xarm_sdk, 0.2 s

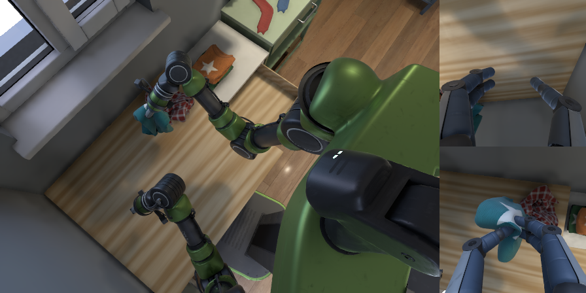R 550 -193 1046, 41 2 -91, 3 -100 -1, 0, tips 0 -6 141, 12 8 145, -12 10 145. L 423 81 963, 25 -10 -96, 46 89 2, 60, tips 0 39 146, 12 -38 146, -12 -38 147. Base. Camera 188 75 1918, 10 -27 -96, -90 -44 3
right.set_servo_cartesian([550.0, -193.4, 1046.2, -179.1, -24.1, 1.2])
right.set_gripper_position(0)
right.move_thumb(0.0, -5.9, 140.6)
right.move_index(11.5, 8.3, 144.7)
right.move_middle(-11.5, 9.6, 145.0)
left.set_servo_cartesian([422.5, 81.4, 962.7, 178.7, 15.7, 152.6])
left.set_gripper_position(401)
left.move_thumb(0.0, 38.7, 145.6)
left.move_index(11.5, -37.9, 146.4)
left.move_middle(-11.5, -37.9, 146.8)
base.move(0.0, 0.0, 0.0)

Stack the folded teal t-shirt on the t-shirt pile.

right.set_servo_cartesian([549.5, -193.5, 1046.7, -179.2, -24.2, 1.2])
right.move_thumb(0.0, 8.1, 133.2)
right.move_index(11.5, -5.7, 138.2)
right.move_middle(-11.5, -5.9, 137.7)
left.set_servo_cartesian([422.0, 81.3, 963.0, 178.7, 15.7, 152.6])
left.set_gripper_position(404)
left.move_thumb(0.0, 38.7, 145.5)
left.move_index(11.5, -38.2, 146.4)
left.move_middle(-11.5, -38.5, 146.8)
base.move(-8.3, -9.5, -5.9)
